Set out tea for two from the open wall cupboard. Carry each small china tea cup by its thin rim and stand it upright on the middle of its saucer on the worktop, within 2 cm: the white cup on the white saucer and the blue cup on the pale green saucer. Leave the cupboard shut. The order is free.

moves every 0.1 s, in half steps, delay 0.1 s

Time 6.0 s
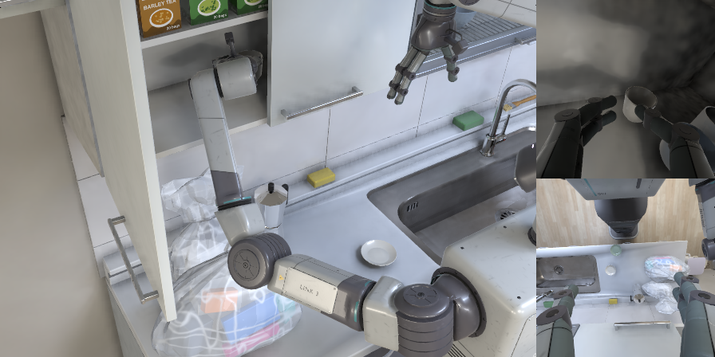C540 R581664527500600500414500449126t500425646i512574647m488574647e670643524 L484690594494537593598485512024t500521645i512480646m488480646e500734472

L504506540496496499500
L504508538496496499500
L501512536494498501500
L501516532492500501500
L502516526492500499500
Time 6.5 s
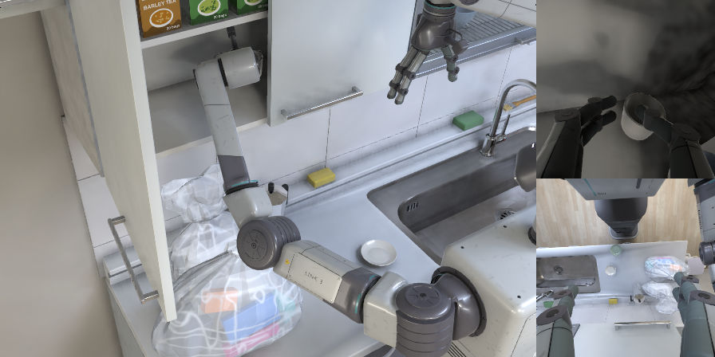C540 R581664527500600500414500449126t500425646i512574647m488574647e669643524 L484694605492541591598486515024t500521645i512480646m488480646e505728479

L503514520492500499500
L504512514492500499500
L505504505
hold
hold
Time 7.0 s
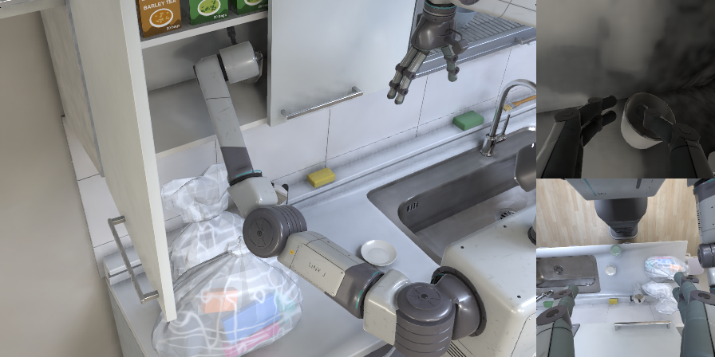C540 R581664527500600500414500449126t500425646i512574647m488574647e669643524 L484698609493547588598486515024t500521645i512480646m488480646e508724483

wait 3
L502498498
hold
L504496497
hold
hold
L506496499t500496500i500504500m500504500
L506498499
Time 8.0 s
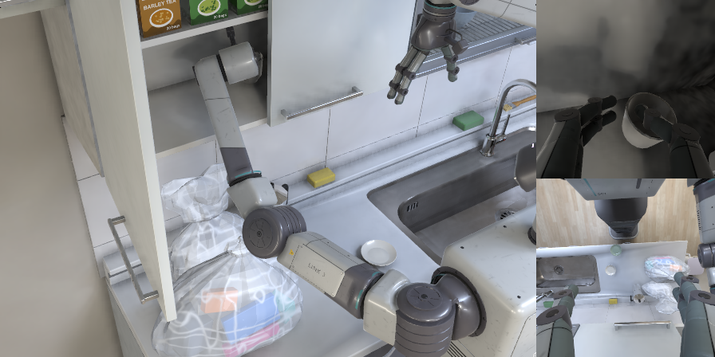C540 R581664527500600500414500449126t500425646i512574647m488574647e669643524 L484698609493547588598486516024t500521645i512480646m488480646e508724483

L506498499t500496500
Lt500496500i500504500m500504500
Lt500496500i500504500m500504500
Lt500496500i500504500m500504500
Lt500496500i500504500m500504500
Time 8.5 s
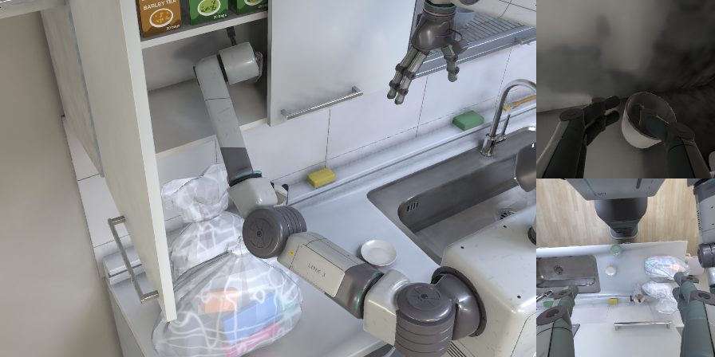C540 R581664527500600500414500449126t500425646i512574647m488574647e669643524 L484698609493547588598486516013t500515645i512485646m488485646e508724483

Lt500496500i500504500m500504500
Lt500496500i500504500m500504500
Lt500496500i500504500m500504500
Lt500501500i500504500m500499500
Lt500501500i500504500m500499500
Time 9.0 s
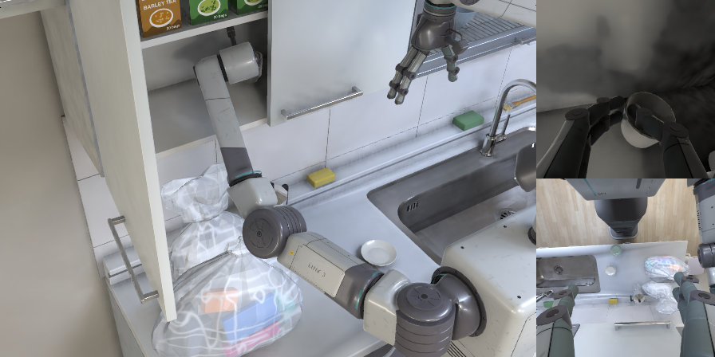C540 R581664527500600500414500449126t500425646i512574647m488574647e669643524 L484698609493547588598486516003t500511646i512491646m488490647e508724483

Lt500499500i500502501m500501500
Lt500493497i500502498m500505498
L504492497t500487495i500506497m500510497
L504486497502500502500t500484493i500509495m500512495
L506480497506500501500t500486494m500512495
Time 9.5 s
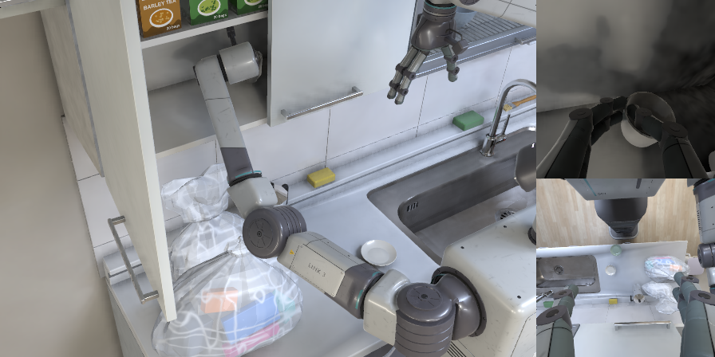C540 R581664527500600500414500449126t500425646i512574647m488574647e669643524 L484698609493547588598486516000t500509645i512494646m488490646e508724483

L506478497510500501500i500509496m500513495
L506484497m500513494
L504490497
hold
hold
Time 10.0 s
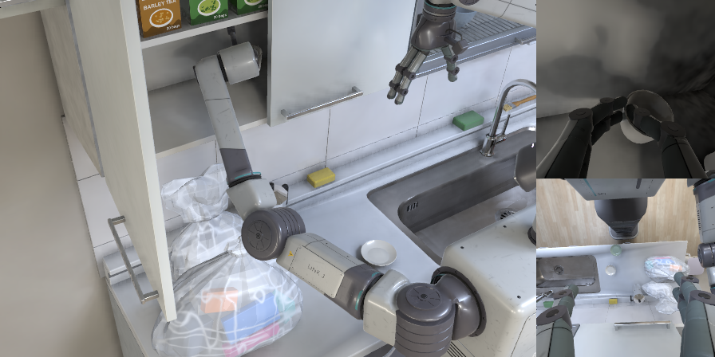C540 R581664527500600500414500449126t500425646i512574647m488574647e669643524 L484695609492543590598486515000t500508645i512495645m488490647e507724482

hold
hold
L506496499
hold
L506496499
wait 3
L500494476500506500500e497514494
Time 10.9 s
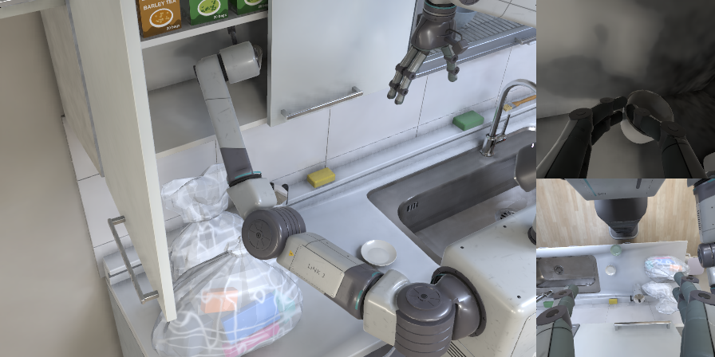C540 R581664527500600500414500449126t500425646i512574647m488574647e670643524 L484695609493543590598486515000t500508645i512495645m488490646e507724482

L495492450500514500500
L490492431502518500500
L489490423502520500500
L490492417500522500500
L491492414500522500500
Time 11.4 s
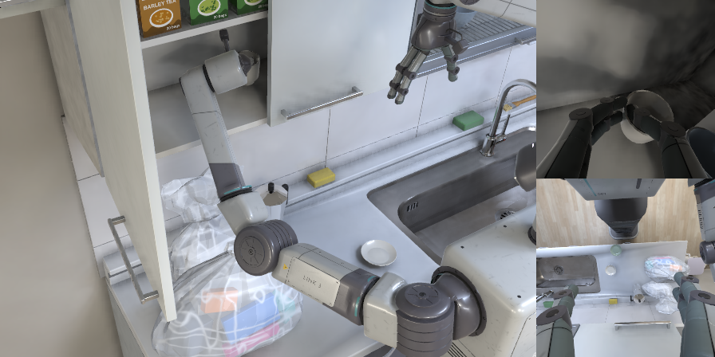C540 R581664527500600500414500449126t500425646i512574647m488574647e670643524 L482694597503542591599485503000t500508645i512495645m488490646e503730476

L496496416500520500500
L500496417500520500500
L504498419500520500500
L510502418500522500500e487524466
L519508420498520500500e491530467
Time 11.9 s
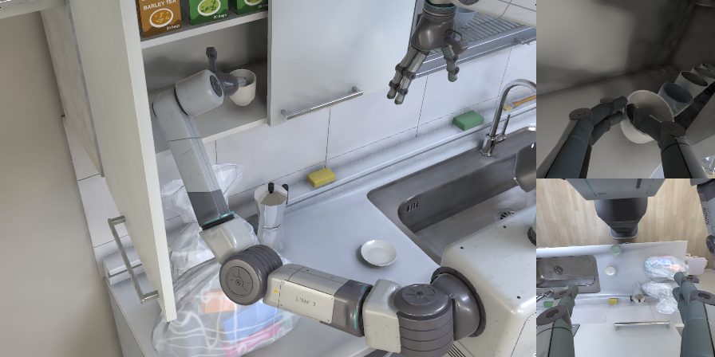C540 R581664527500600500414500449126t500425646i512574647m488574647e670643524 L480693574520542589598486485000t500508645i512495645m488490646e496737464

L529514425498520500500e493532467
L541522433500520500500i500508497m500514494
L548526440500520500500
L556536443500520500500
L565542446500520500500
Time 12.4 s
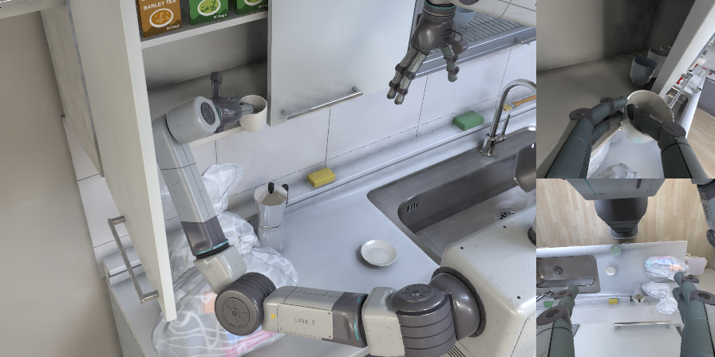C540 R581664527500600500414500449126t500425646i512574647m488574647e670643524 L488699555535542584594486468000t500508645i512495646m488491646e494747454

L571552449498520498500e515560465
L578560452498520498500e519564467
L583564457500518500500e525566464
L583566461500516500500e527564464
L584566465500516500500
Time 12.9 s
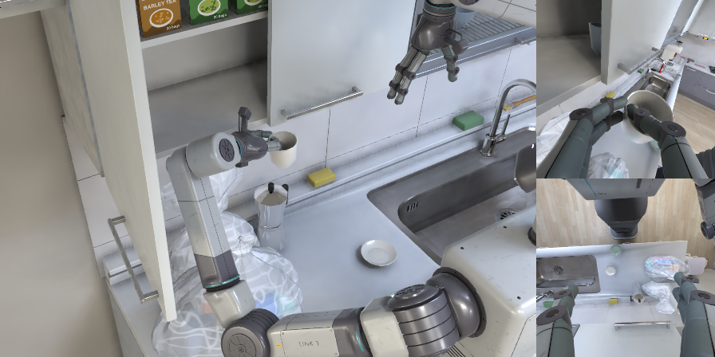C540 R581665527500600500414500449126t500425646i512574647m488574647e670643524 L506713542549542577587486452000t500508645i512495646m488491646e498762443

L583568472500514500500
L587568475496512501500
L586566479492510501500
L584566481488508504500
L584568483486508504500e525528478
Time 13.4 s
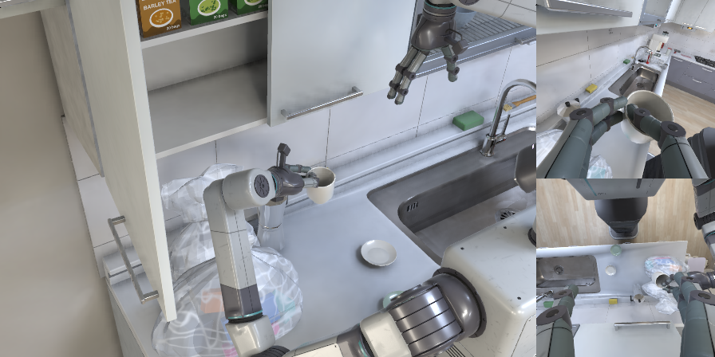C540 R581664527500600500414500449126t500425646i512574647m488574647e669644524 L528732534557544570581486443000t500508645i512495646m488491646e506777433

L587568487490506503500e531534479
L590566493496504503500e537536474
L590566495e540536472
L589566497500502500500e542536472
L587568501500500498500e545534473
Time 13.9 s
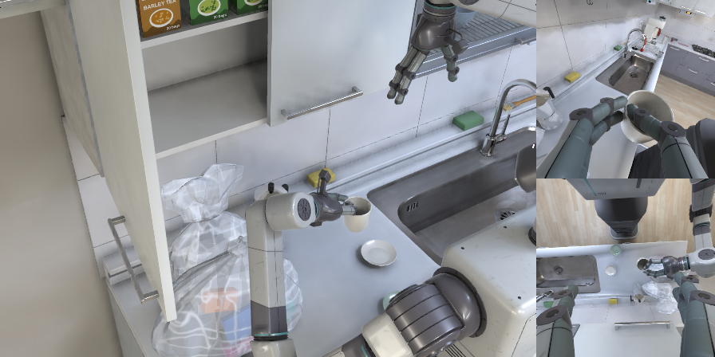C540 R581664527500600500414500449126t500425646i512574647m488574647e669643524 L551751531558550565579484441000t500508645i512495646m488491646e515786425

L586570506500496500500e545532475
L582574508500492500500e548530471
L574578511500488500500e552528468
L571580518500484500500e556528469
L568584524500482500500e559528475
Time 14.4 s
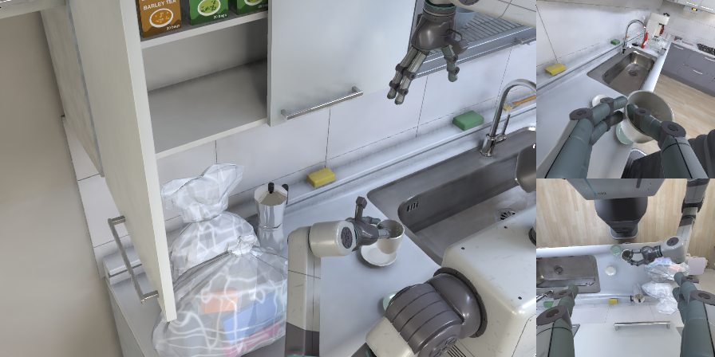C540 R581664527500600500414500449126t500425646i512574647m488574647e669643524 L572771533555549567582484445000t500508645i512495646m488491646e528794417

L562584533500480500500e563528487
L555582544500480500500e565526501
L551578557500480500500e567526516
L544572566500478500500e569524528
L537568573500478500500e570522538
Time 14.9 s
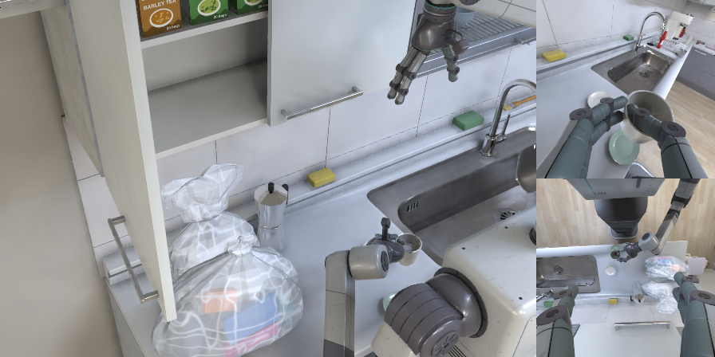C540 R581664527500600500414500449126t500425646i512574647m488574647e669643524 L588794544542549576590484460000t500508645i512495646m488491646e545802415

L530564582500478500500e570518548
L515556587500480500500e557512558
L504554592500482500500e544506568
L487550593500486500500e529500571
L473550591500486500500t500488494i500507497m500515493
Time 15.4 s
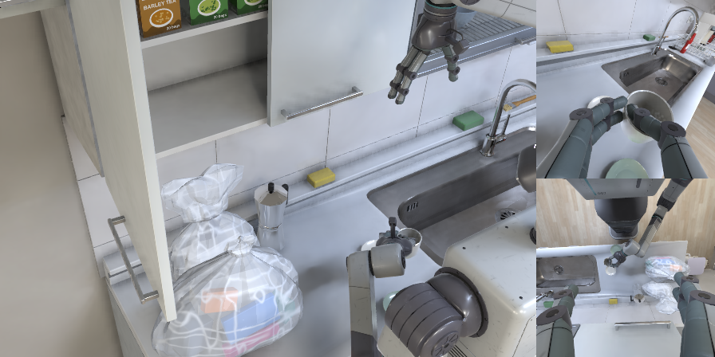C540 R581664527500600500414500449126t500425646i512574647m488574647e669644524 L593811567528549583596484478000t500508645i512495646m488491646e560806428

L462550584500486500500
L459552575500484500500
L462554558500486500500
L472554541500488500500e511494533
L479550523500490500500
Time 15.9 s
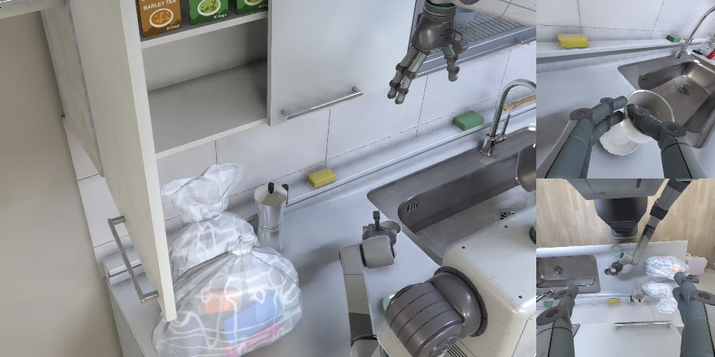C540 R581664527500600500414500449126t500425646i512574647m488574647e669643524 L585826588517549585598484490000t500508645i512495646m488491646e563804445

L489542510
L492522501
hold
hold
hold
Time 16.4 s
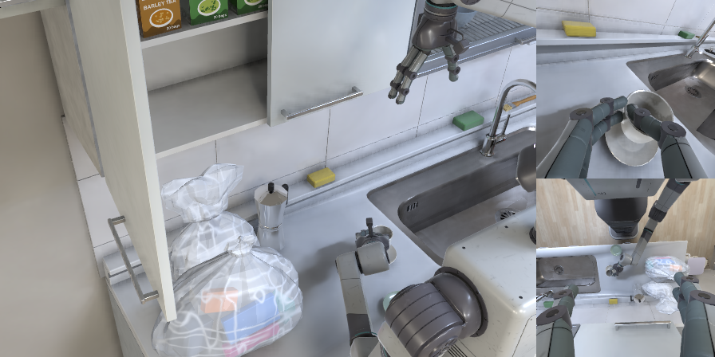C540 R581664527500600500414500449126t500425646i512574647m488574647e669643524 L582835592513549586599484494000t500508645i512495646m488491646e564803447

hold
hold
hold
L498496498
hold
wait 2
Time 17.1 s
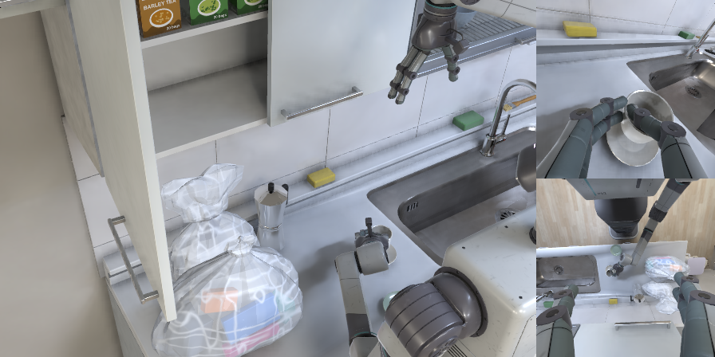C540 R581664527500600500414500449126t500425646i512574647m488574647e669643524 L581835592513549586599484494000t500508645i512495646m488491646e563803447

L502500498
L502504498
L500508498
L499508496
L499508496
L502510498
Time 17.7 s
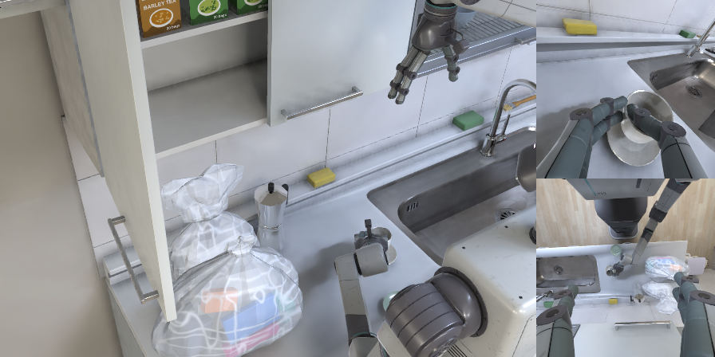C540 R581664527500600500414500449126t500425646i512574647m488574647e669643524 L581837592513549586599484494000t500508645i512495646m488491646e563803447

L502508498
L502506498
L502506498
L502506498
L502506498
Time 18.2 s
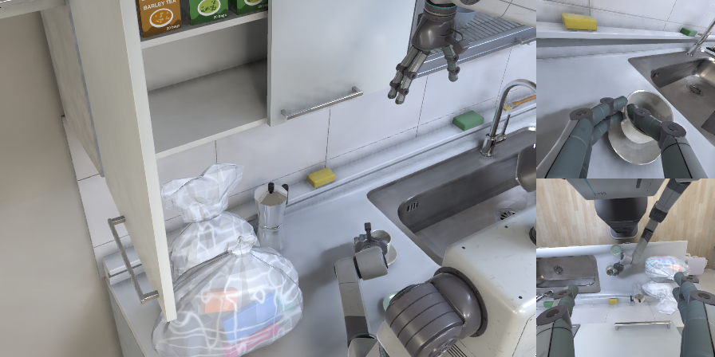C540 R581664527500600500414500449126t500425646i512574647m488574647e669643524 L581840591513549586599484494000t500508645i512495646m488491646e562803448

L500506500
L500506500
L500506498
L502506498
L502496498
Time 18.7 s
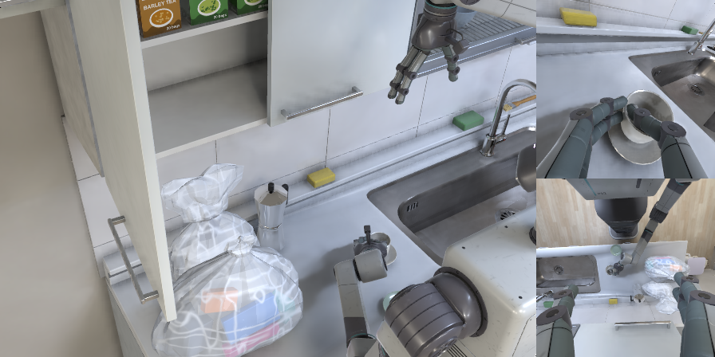C540 R581664527500600500414500449126t500425646i512574647m488574647e669643524 L581842592513549586598484494000t500508645i512495646m488491646e562803448

hold
hold
hold
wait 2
Lt500490495i500505498m500513494
Lt500496498i500502499m500506498
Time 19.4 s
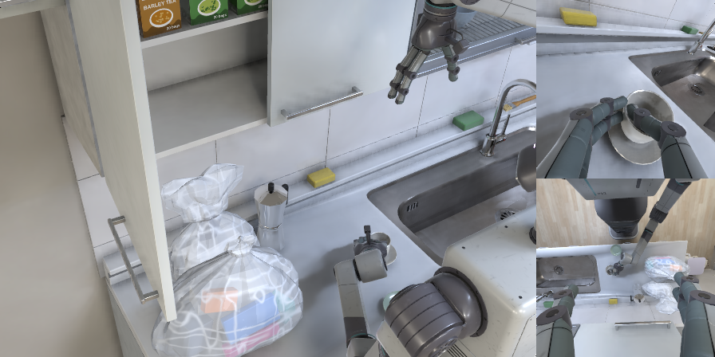C540 R581664527500600500414500449126t500425646i512574647m488574647e669643524 L581842592513550586599484494000t500508645i512495646m488491646e562803448

Lt500501500i500499500m500499500
Lt500501500
Lt500501500i500498500m500498500
Lt500502500i500497500m500498500
Lt500504500i500495500m500496500
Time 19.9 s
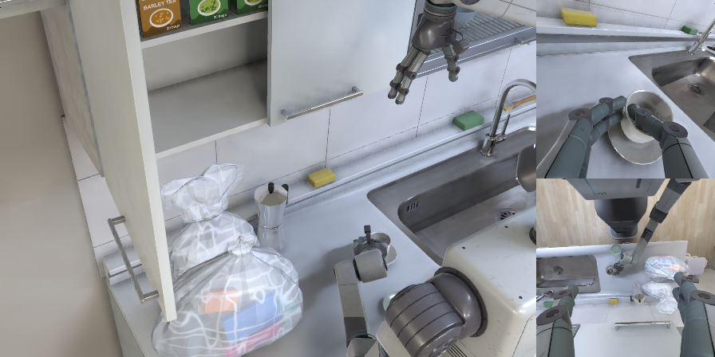C540 R581664527500600500414500449126t500425646i512574647m488574647e669643524 L581842591513549586598484494002t500510645i512493646m488489647e562803448

Lt500512500i500489501m500490500
Lt500513500i500489501m500492500
Lt500512500
Lt500503500
Lt500499500
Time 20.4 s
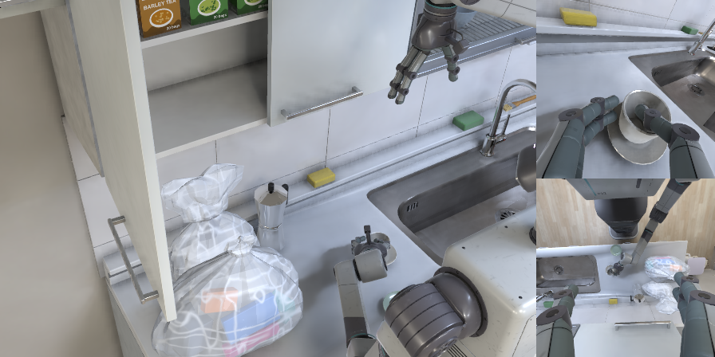C540 R581664527500600500414500449126t500425646i512574647m488574647e669643524 L581842591513549586598484494025t500523645i512482647m488481647e562803448

Lt500497500
hold
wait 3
L501488492500498500500
L500474484500496500500
L498466476500494500500
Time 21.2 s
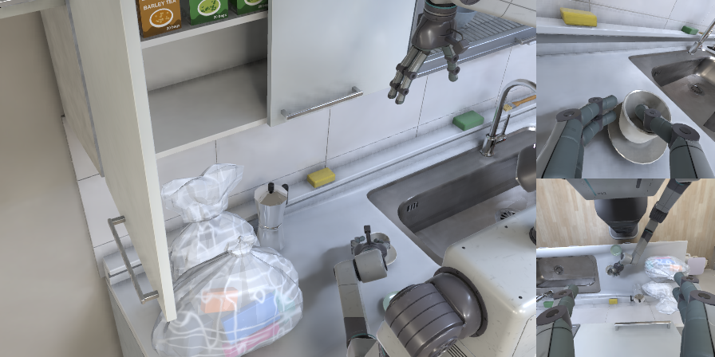C540 R581664527500600500414500449126t500425646i512574647m488574647e669643524 L581842591513549586599484494024t500521645i512480647m488480647e562803447

L498466470
L497468466500496500500
L497468466500498502500
L504464471
L510462474502502500500
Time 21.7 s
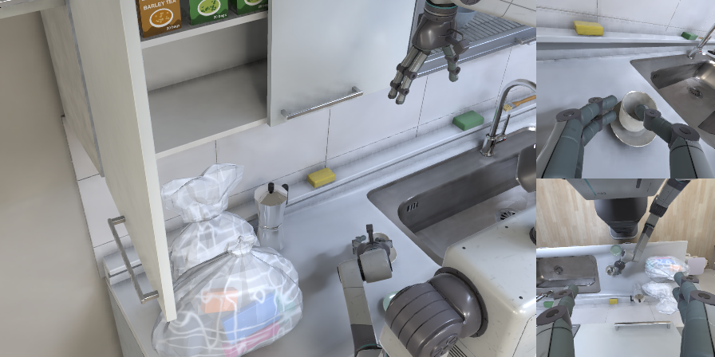C540 R581664527500600500414500449126t500425646i512574647m488574647e669643524 L580833584510550586599484498024t500521645i512480647m488480647e566805439

L525452480501508496500
L540442486501512494500e498500498
L543418488500516498500e495498507
L540398484498520502500e488498516
L525382478493520509500e478494530
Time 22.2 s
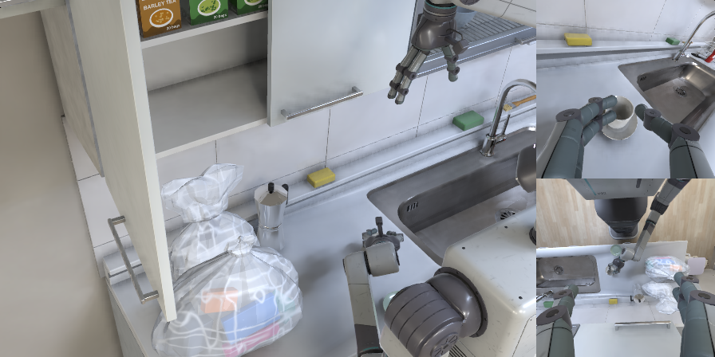C540 R581664527500600500414500449126t500425646i512574647m488574647e669643524 L588819579518549586598482490024t500521645i512480647m488480647e566806436

L510378474490518514500e474490542
L490374471490514516500e467486551
L469384470490510516500e461484552
L449390467492506513500e456482547
L432394466496504511500e452478542
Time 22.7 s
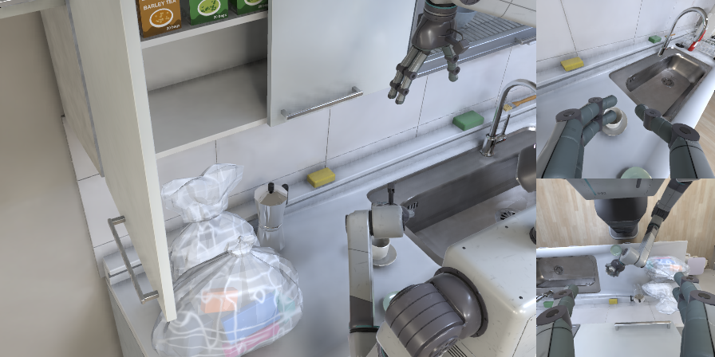C540 R581664527500600500414500449126t500425646i512574647m488574647e669644524 L588789572523557579597492477024t500521645i512480647m488480647e559803446

L422406467497504507500e448478534
L414410466497506505500e444474533
L412412466498506502500e446472530
L408414469500504502500e446470528
L408416469502504502500e445468526
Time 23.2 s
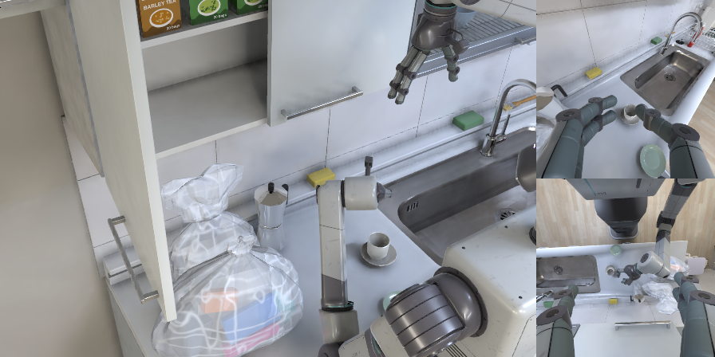C540 R581664527500600500414500449126t500425646i512574647m488574647e669643524 L567764564523561576596497473024t500521645i512480647m488480647e545797455

L408418467502506500500e445466526
L408420467502506500500e427456515
L407420469502506500500e416448506
L407416469504506499500e422444503
L408418469506506497500e422442493
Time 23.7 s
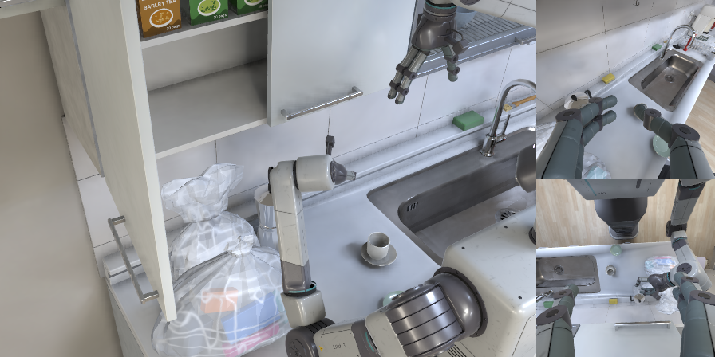C540 R581664527500600500414500449126t500425646i512574647m488574647e669644524 L542743556527560576595498468024t500521645i512480647m488480647e528786460

L411420473506506497500e416436482
L408416477508508499500e423432483
L409414483508510497500e441432497
L411412489510510497500e445428498
L414412509509514495500e455422513
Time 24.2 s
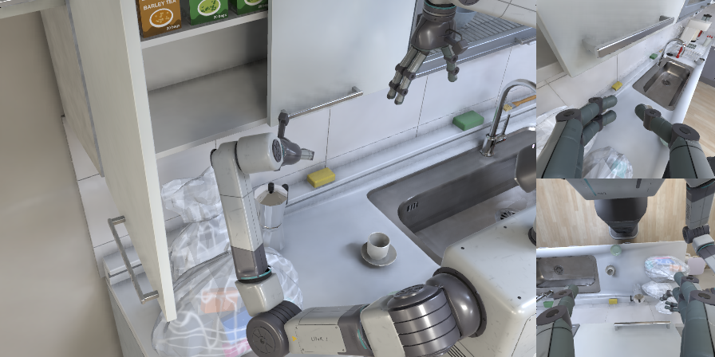C540 R581664527500600500414500449126t500425646i512574647m488574647e669643524 L516721549534554577592497461024t500521645i512480647m488480647e508769458

L419416528509516493500e471418539
L430422547509518491500e486414555
L446440561506520489500e497416559
L459452567504518489500e505416558
L473464567503514492500
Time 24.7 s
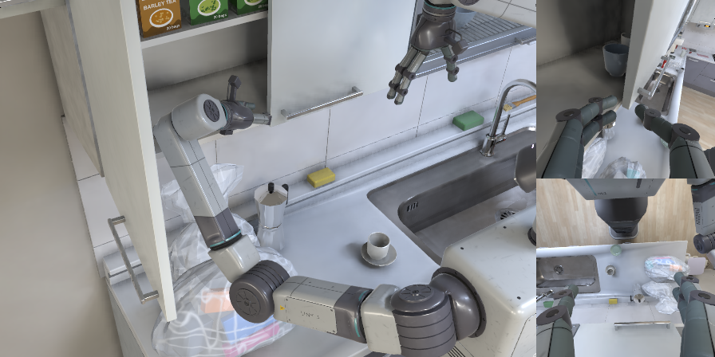C540 R581664527500600500414500449126t500425646i512574647m488574647e670643524 L496701558550545574584493447024t500521645i512480647m488480647e501747468

L484468567503512492500
L492474568503510492500
L502476566501508492500
L505478562501506492500
L508484551501504494500
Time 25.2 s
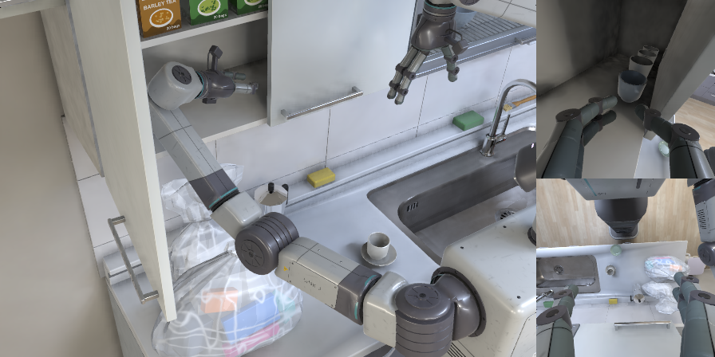C540 R581664527500600500414500449126t500425646i512574647m488574647e670643524 L491693575563539567576487436024t500521645i512480647m488480647e505725479

L510490539501500496500
L509492521
hold
L504496497502500500500
hold
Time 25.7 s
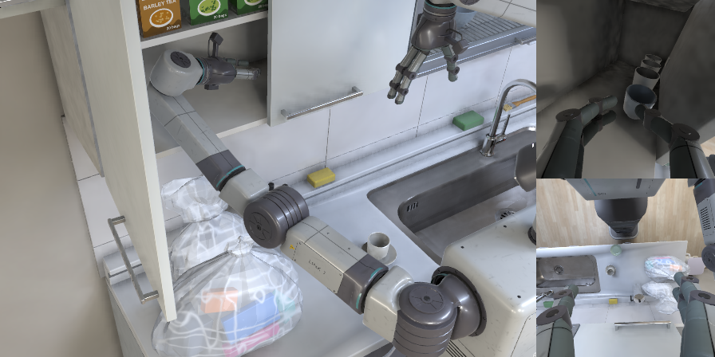C540 R581664527500600500414500449126t500425646i512574647m488574647e670643524 L492690584565536567575485435024t500521645i512480647m488480647e508714483

hold
hold
hold
hold
L508496499
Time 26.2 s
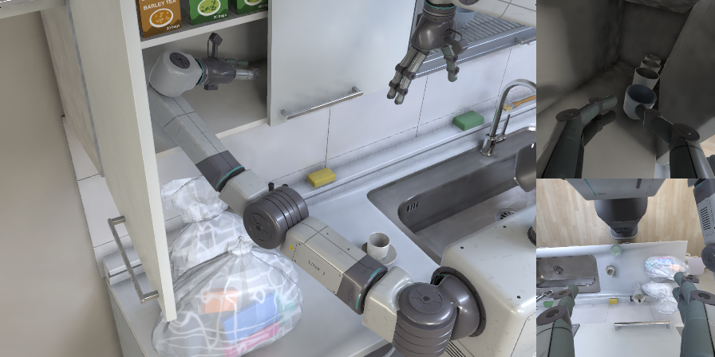C540 R581664527500600500414500449126t500425646i512574647m488574647e670643524 L492690584565536567574485435024t500521645i512480647m488480647e508714483

hold
hold
L515502516498498502500
L525504535
L538504537498498502500
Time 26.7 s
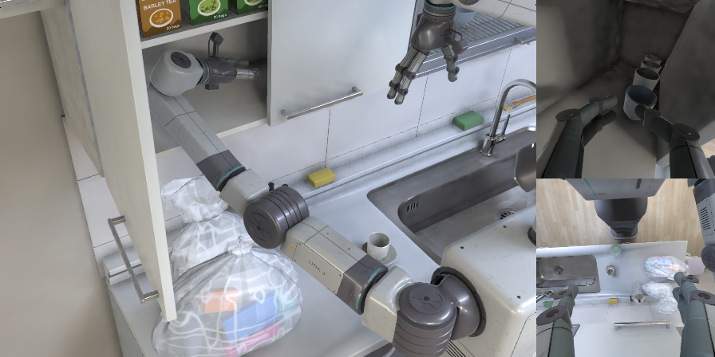C540 R581664527500600500414500449126t500425646i512574647m488574647e670643524 L492691585565536567575485435024t500521645i512480647m488480647e509714484

L541506530497498505500
L540512522495498505500
L535512519495498505500
L531518518495500505500
L526516514495500507500
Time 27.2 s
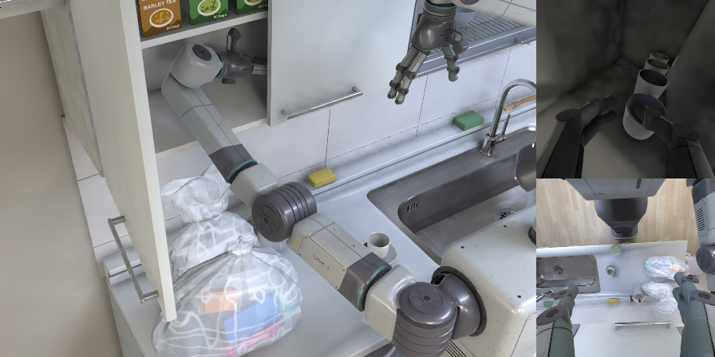C540 R581664527500600500414500449126t500425646i512574647m488574647e670643524 L501694594563541566576485437024t500521645i512480647m488480647e512715487

L522516511493500507500
L517512506495500505500
L512506502496500503500
hold
hold
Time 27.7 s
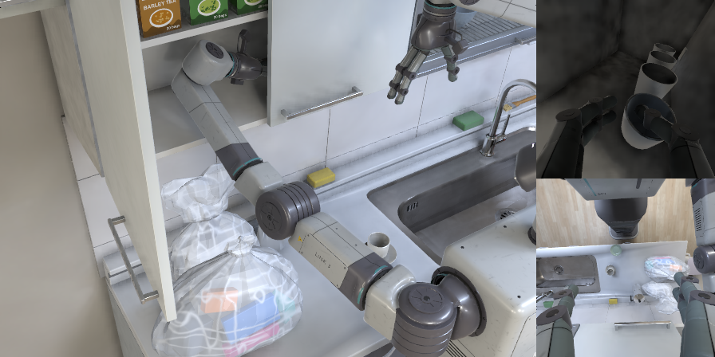C540 R581664527500600500414500449126t500425646i512574647m488574647e669643524 L505698597561547564577486437024t500521645i512480647m488480647e514715489

hold
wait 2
L503496495
hold
hold
L504498497
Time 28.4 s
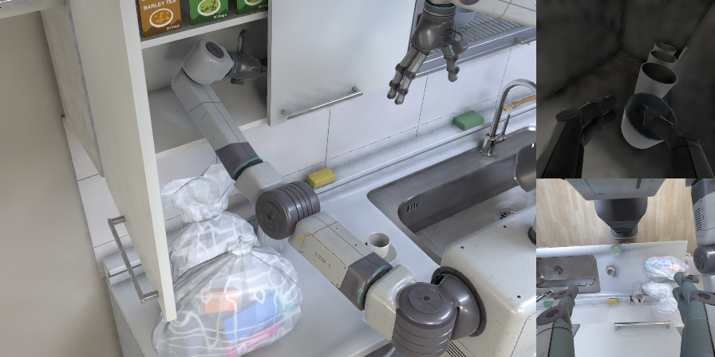C540 R581664527500600500414500449126t500425646i512574647m488574647e670643524 L505698597561547564577486438024t500521645i512480647m488480647e514715489

hold
Lt500497500i500504500m500503500
Lt500495500i500506500m500505500
Lt500495500m500505500
L506498499t500495500i500506500m500506500
Lt500495500i500506500m500506500
Lt500495500i500506500m500506500
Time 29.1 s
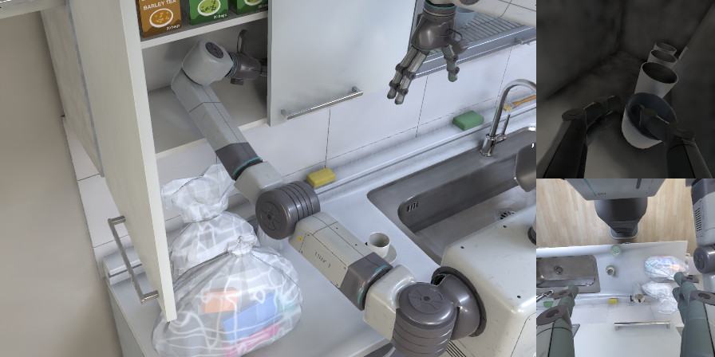C540 R581664527500600500414500449126t500425646i512574647m488574647e670643524 L505698597561547564577486438012t500516645i512487647m488486647e514715489

Lt500495500i500506500m500506500
Lt500495500i500506500m500506500
Lt500495500m500506500
Lt500498499i500503499m500502499
Lt500493497i500505497m500506497
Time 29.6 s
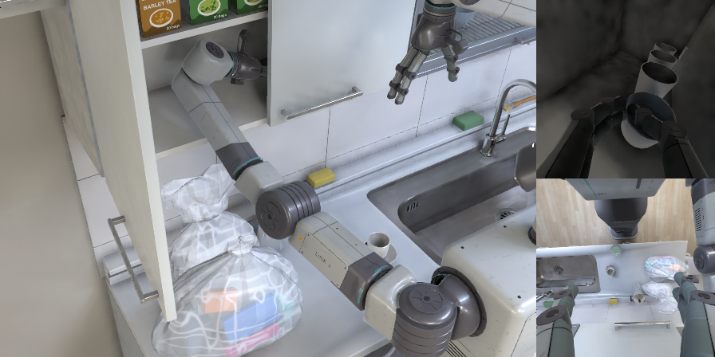C540 R581664527500600500414500449126t500425646i512574647m488574647e670643524 L505698597561547564577486438000t500510646i512494647m488492648e514715489

Lt500489494i500508495m500509495
Lt500487493i500509495m500510495
Lt500486494i500510496m500511495
Lt500487494
hold
